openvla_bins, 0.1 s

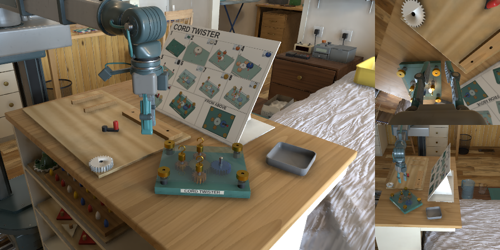R -93 -2 748, -2 90 44, 6 -44 90, 34. Base. Camera 430, 2 -90 -44

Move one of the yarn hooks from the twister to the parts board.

141 132 117 128 128 128 90 128 128 128
